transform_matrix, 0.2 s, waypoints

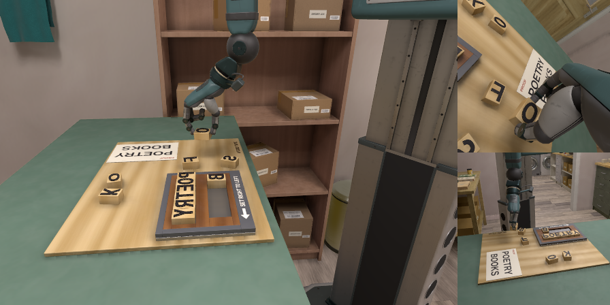R 360 -342 97, -11 -7 -99, 77 -64 -4, 24, tips 15 19 124, 15 72 125, 7 44 67. Base. Camera 734 325 359, -52 -76 -39, -82 57 0
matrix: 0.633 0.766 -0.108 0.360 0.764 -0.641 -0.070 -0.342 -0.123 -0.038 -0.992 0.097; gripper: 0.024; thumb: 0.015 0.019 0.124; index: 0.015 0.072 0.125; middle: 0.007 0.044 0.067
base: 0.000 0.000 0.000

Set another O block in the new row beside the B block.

matrix: 0.568 0.818 -0.094 0.398 0.819 -0.573 -0.036 -0.234 -0.084 -0.056 -0.995 0.087; gripper: 0.010; thumb: 0.015 0.025 0.124; index: 0.016 0.066 0.124; middle: 0.007 0.044 0.068
base: 0.001 0.000 0.000
